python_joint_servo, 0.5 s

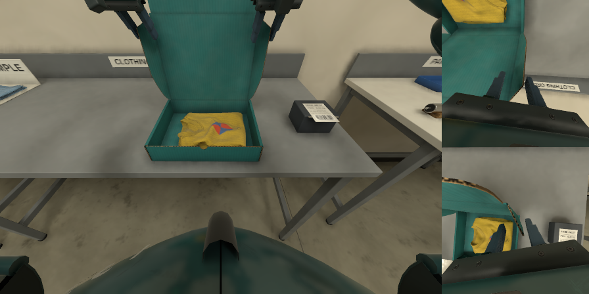R joints 118 17 -91 53 -83 88 21, 631 -118 280, 43 11 -90, 28 -96 2, 42. L joints 115 32 -85 63 -88 84 17, 636 210 286, 52 -15 -84, 27 96 0, 43. Torso joints 272. Base. Head 0 45. Camera 111 0 363, 71 0 -71, 0 -100 0
right.servo_j([2.065, 0.295, -1.591, 0.923, -1.444, 1.534, 0.363])
right.gripper.move(0.042)
left.servo_j([2.009, 0.565, -1.477, 1.107, -1.544, 1.474, 0.300])
left.gripper.move(0.043)
torso.move(0.272)
base.move(0.000, 0.000, 0.000)
head.move(-0.001, 0.787)

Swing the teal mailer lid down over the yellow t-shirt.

right.servo_j([2.077, 0.298, -1.604, 0.950, -1.457, 1.543, 0.447])
right.gripper.move(0.010)
left.servo_j([2.019, 0.552, -1.493, 1.126, -1.571, 1.480, 0.396])
left.gripper.move(0.012)
